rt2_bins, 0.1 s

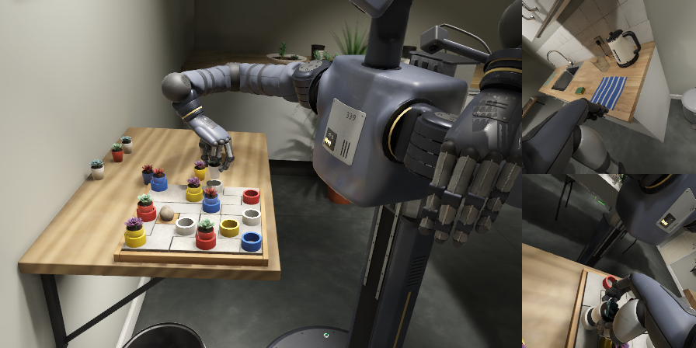R 327 -254 966, 0 -1 -100, -76 65 0, 29, tips 15 22 124, 24 66 125, 6 67 126, -10 42 58, -21 41 53. L 231 399 1190, 0 0 -100, -87 -50 0, 96, tips 15 12 123, 21 -106 124, 4 -106 125, -13 -107 122, -28 -104 102. Camera 591 691 1410, -35 -83 -43, -93 36 6

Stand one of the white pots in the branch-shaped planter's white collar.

0 128 128 128 128 128 128 216 128 128 128 128 128 128 128 128 128 128 128 128 128 128 128 128 128 128 128 128 128 0 128 128 128 128 128 128 128 128 128 128 128 128 128 128 128
